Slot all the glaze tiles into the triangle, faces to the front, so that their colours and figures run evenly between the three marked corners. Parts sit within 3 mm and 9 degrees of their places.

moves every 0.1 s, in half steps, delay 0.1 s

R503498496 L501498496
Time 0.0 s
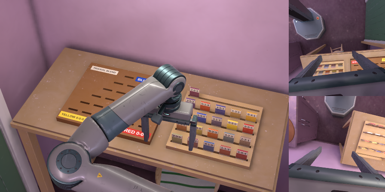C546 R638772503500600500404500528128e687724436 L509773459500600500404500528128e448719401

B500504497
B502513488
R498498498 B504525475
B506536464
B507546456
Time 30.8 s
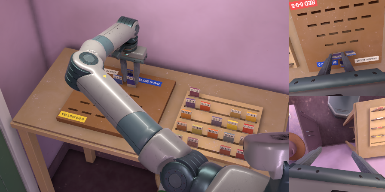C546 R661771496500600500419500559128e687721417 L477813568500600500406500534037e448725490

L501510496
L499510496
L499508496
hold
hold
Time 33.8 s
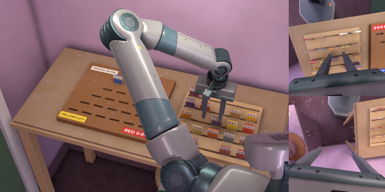C546 R661771496500600500419500559128e687721417 L554802504499600501406499534046e483690496

L574514438e583498528
L548520458e548524531
L525518479e521528523
L512510490
L505502495498500498500
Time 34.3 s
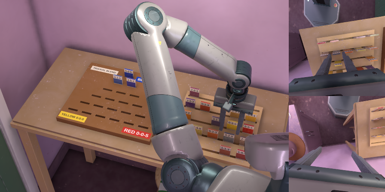C546 R661771496500600500419500559128e686721417 L564806496500600500406499534046e494692501

hold
hold
hold
L500520498
L501540496
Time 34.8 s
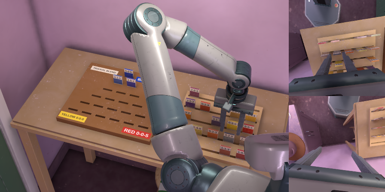C546 R661771496500600500419500559128e686721417 L565808496500600500406500534046e494692501

L501554496
L501550496
L500532498
L500514498
hold
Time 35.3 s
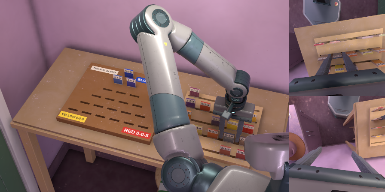C546 R661771496500600500419500559128e686721417 L565816496500600500406500534046e498696505

L501498496500500500483
hold
L500498498
hold
L498494498
L498476498502500500491
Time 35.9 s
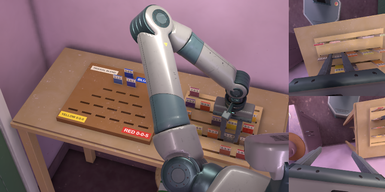C546 R661771496500600500419500559128e686721417 L565816496500600499406500534037e498696505

L498450498
L496420501
L485404506e444472470
L456414522
L428436540
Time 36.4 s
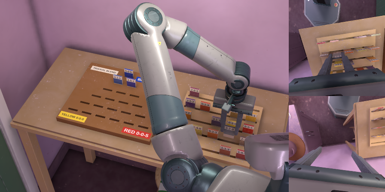C546 R661771496500600500419500559128e686721417 L562800498500600501406500534037e487691499

L403464555
L392482563
L387494567e383574471
L385498567e391580468
L385500567e400586468
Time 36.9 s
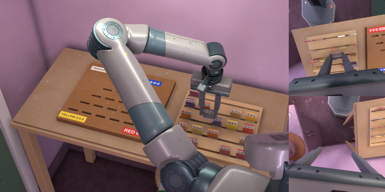C546 R661771496500600500419500559128e686721417 L541796510501600500406501534037e459704491

R501498496 L385500567
L385500569
L383498568
L383498570
L383498568
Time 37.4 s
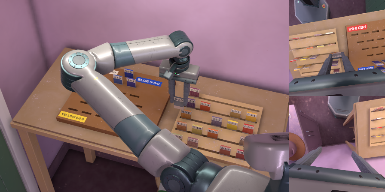C546 R661771496500600500419500559128e687721417 L514796527502600500406502534037e440728483

L383500568
Re495502505 L383500566e491648495
L384502564e497598493
L380500564e497546492
L380498564e493506491
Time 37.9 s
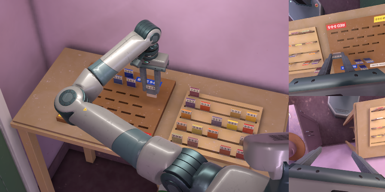C546 R661771496500600500419500559128e687722417 L492796541502600499406502534037e437757481

L382496566e495486495
L381498568e496470499
L381498568e499456506
L385508567
L394520562
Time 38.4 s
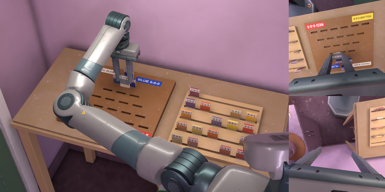C546 R661771496500600500419500559128e687722417 L466797556502600499406502534037e436752480

L419542547
L445558529
L472558514
L487544504
L496524497
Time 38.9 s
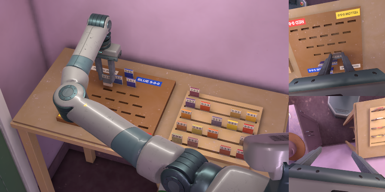C546 R661771496500600500419500559128e687722417 L453808565500600500406501534037e436749481

hold
hold
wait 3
L499494494
hold
L499494492
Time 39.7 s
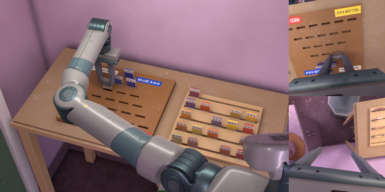C546 R661771496500600500419500559128e687722417 L452810565500600500406500534037e436750481

hold
hold
hold
hold
L501502496502500502500
L501506496501500504500
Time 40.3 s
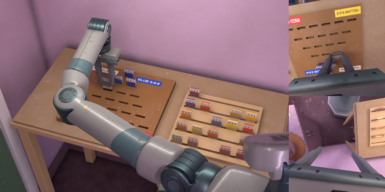C546 R661771496500600500419500559128e687722417 L452810565499600501406499534037e436751481

L501510494501498504500
L501510494
L501510494
L501510494
L501512494
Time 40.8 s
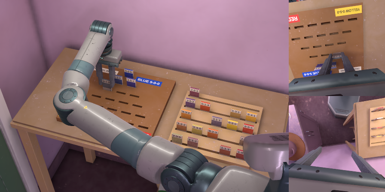C546 R661771496500600500419500559128e687722417 L452813565498600501406498533037e436752480

L501512494
L501510494
L499508494
L499504494
hold
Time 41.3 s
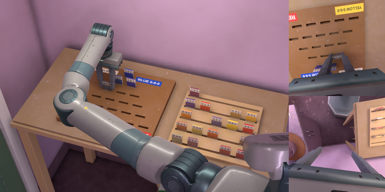C546 R661771496500600500419500559128e687722417 L452815565498600501406498533037e436753480

hold
L499498496
hold
hold
hold
hold
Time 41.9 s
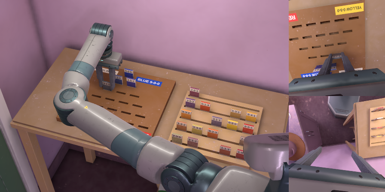C546 R661771496500600500419500559128e687722417 L452815565498600501406498533037e436752481

L499496494500500500500
hold
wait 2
L501496494500500500510
L501496494500500500509
hold
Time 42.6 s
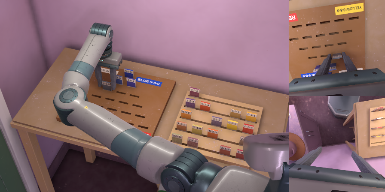C546 R661771496500600500419500559128e687722417 L452815565498600500406498533046e436752481

hold
L499490494
L499470494502500502500
L505448491
L520434485
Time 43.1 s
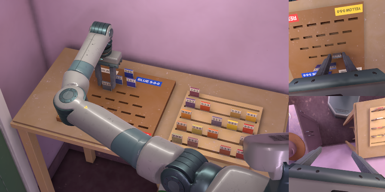C546 R661771496500600500419500559128e687722417 L453810564498600501406497533046e436752480

L544436474
L577454458
L603472444
L618488436498502498500
L622494435
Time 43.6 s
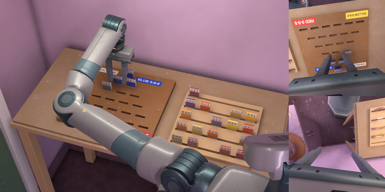C546 R661771496500600500419500559128e687722417 L469802556497600501406497533046e436754480

L624498435
L626498435
L626498435
L624498435e522390519
L624498435499500496500
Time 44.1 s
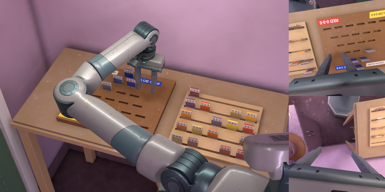C546 R661771496500600500419500559128e687722417 L500802542497600501406497534046e438739483

L626500435
L626500435
L626498435499500496500
L626498435
L628498435
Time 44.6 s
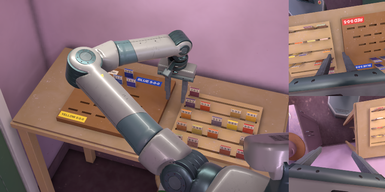C546 R661771496500600500419500559128e687721417 L527802528498600501406498534046e452716490

L628498435497500495500e603430545
L626500437
L619504442
L602510450
L574516462
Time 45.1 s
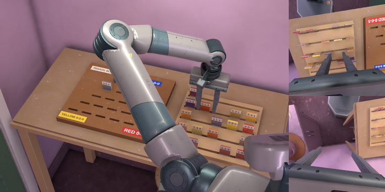C546 R661771496500600500419500559128e686722417 L550803517499600500406499534046e475701499

L544520476
L522514489
hold
L503498496500500498500
hold
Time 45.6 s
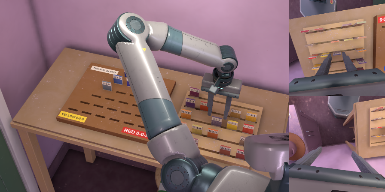C546 R661771496500600500419500559128e686722417 L556806514500600500406500534046e481700501

hold
L500498498
hold
L500500500
L500500500
L500500500
hold
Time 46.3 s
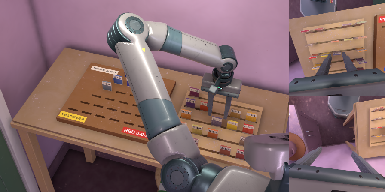C546 R661771496500600500419500559128e686722417 L556806515500600500406500534046e481700501

hold
L500518498
L500540498
L500552498
L500550498
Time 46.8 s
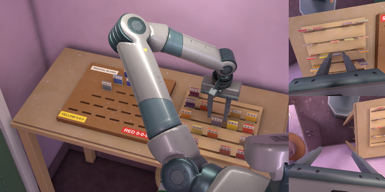C546 R661771496500600500419500559128e686722417 L556813515500600500406500534046e483702503

L500532498
hold
hold
L501498496500500500483
Le501508504
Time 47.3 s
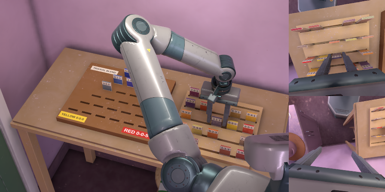C546 R661771496500600500419500559128e686722417 L556816515500600500406500534037e484704504

hold
hold
L500494498502500500491
L500474498
L500448498
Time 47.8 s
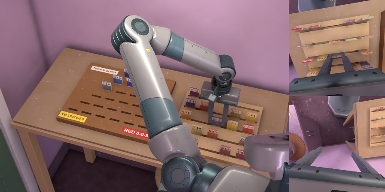C546 R661771496500600500419500559128e686722417 L556814515500600500406500534037e483704504

L494418501
L481402507
L449412521
L418436537e410524467
L394466550
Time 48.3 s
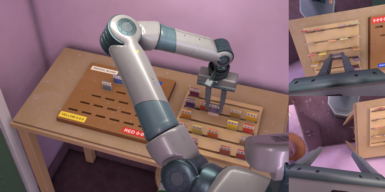C546 R661771496500600500419500559128e686722417 L546797520501600500406500534037e471701497

L381486556
L376496559500500502500
L376498559
L377498557
L375500557
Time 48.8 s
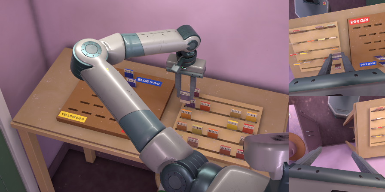C546 R661771496500600500419500559128e687722417 L519796533501600500406501534037e449717488

L374500559e445588474
L374500559
L374500559
L374498559
L374498559
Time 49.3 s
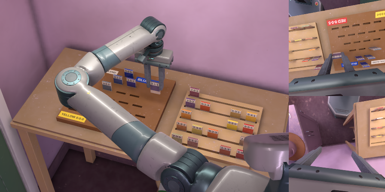C546 R661771496500600500419500559128e687722417 L495796546501600499406502534037e438739482

L374500559
L377508555
L383522552
L410544540
L440562526
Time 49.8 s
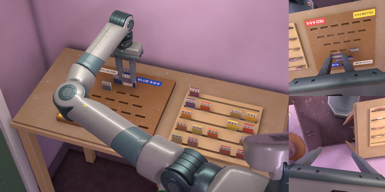C546 R661771496500600500419500559128e687722417 L469802559501600499406501534037e436749481

L468560512
L486548502
L494526497
hold
hold
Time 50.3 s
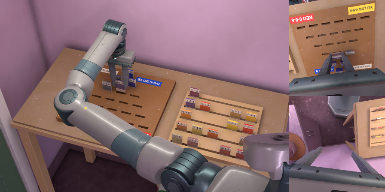C546 R661771496500600500419500559128e687722417 L466810560500600500406500534037e436753481

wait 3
L499496492
hold
L499496492
hold
hold
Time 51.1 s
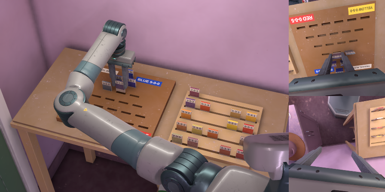C546 R661771496500600500419500559128e687722417 L466810560500600500406500534037e436754480

hold
L501498494
L499504494
L499508494e500488502
L499510496
L501510496
L501510496
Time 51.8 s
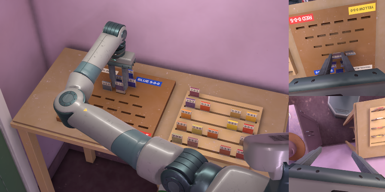C546 R661771496500600500419500559128e687722417 L466812560500600500406500534037e436754480

L499510494
L499512494
L499512494
L499510494
hold
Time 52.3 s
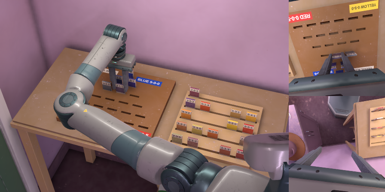C546 R661771496500600500419500559128e687722417 L466815560500600500406500534037e436756480

hold
hold
L501498494500500500510
L501498494500500500509
hold
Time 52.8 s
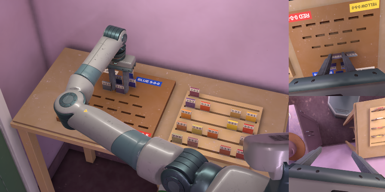C546 R661771496500600500419500559128e687722417 L466816560500600500406500534047e436756480

hold
L499490496
L499470496
L503450494
L514436490
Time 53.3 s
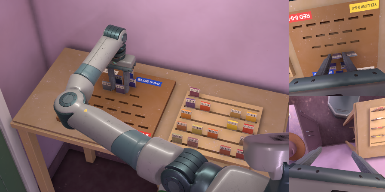C546 R661771496500600500419500559128e687722417 L466813560500600500406500534046e436754480

L533436482
L566448475
L596466465
L613484460
L621494457
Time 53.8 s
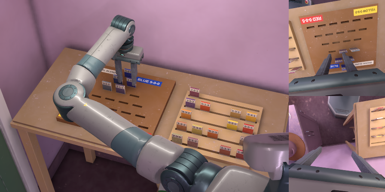C546 R661771496500600500419500559128e687722417 L478802556499600500406499534046e437743482

L624496455e537398525
L624498455e546408531
L625498457e554418534
L625498457
L627500458
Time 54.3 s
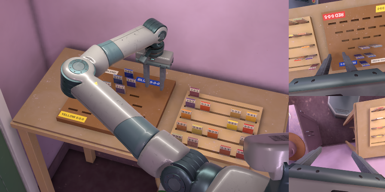C546 R661771496500600500419500559128e687722417 L508802546499600500406499533046e447722488

L623500457
L617504460
L600510466
L572516476
L543518484
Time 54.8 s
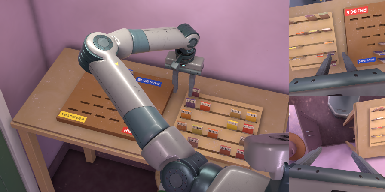C546 R661771496500600500419500559128e686722417 L531804539499600500406499534046e463709496

L520514491
hold
hold
hold
hold
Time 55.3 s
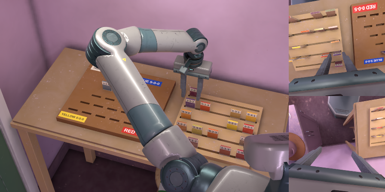C546 R661771496500600500419500559128e686721417 L534806538500600500406500534046e465709497

hold
L500496498
L500496500
hold
L502498500
hold
L500498498
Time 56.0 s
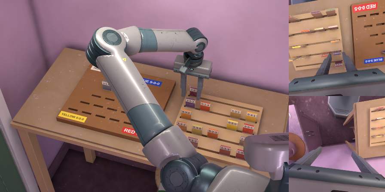C546 R661771496500600500419500559128e686722417 L534806539500600500406500534046e465709497

hold
L498504498
L500522498
L500542498
L501552496
L500546498
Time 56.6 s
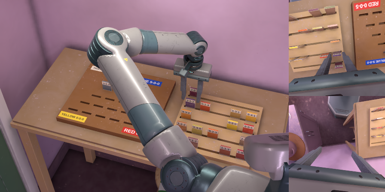C546 R661771496500600500419500559128e686722417 L534812539500600500406500534046e466711499

L499528496
hold
hold
L500498498500500500483
hold
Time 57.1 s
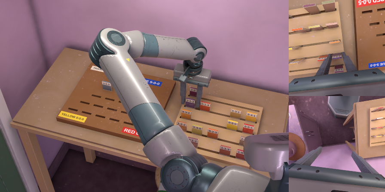C546 R661771496500600500419500559128e687721417 L534816539500600500406500534037e467712500

hold
hold
L500492498500500500491
L500472498
L498446498
L494418499
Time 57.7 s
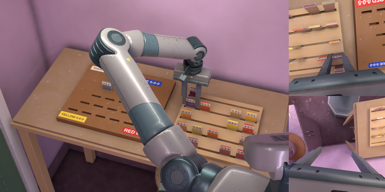C546 R661771496500600500419500559128e686722417 L534813539500600499406500534037e466711499

L482406501502500500500
L452414511e456500471
L421438519
L395464527
L382484532
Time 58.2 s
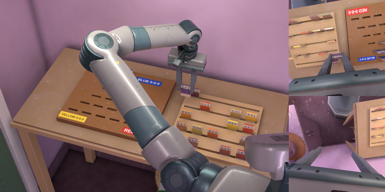C546 R661771496500600500419500559128e687721417 L522796542501600500406501534037e454713491

L378494533
L378498533
L376498533
L378504533
L382516532
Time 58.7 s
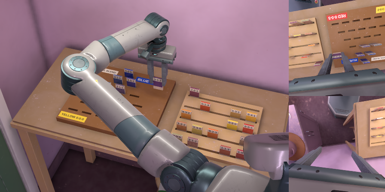C546 R661771496500600500419500559128e687721417 L498796550501600500406501534037e440730484

L395532526
L425552518
L454562508
L480556501
L492540497
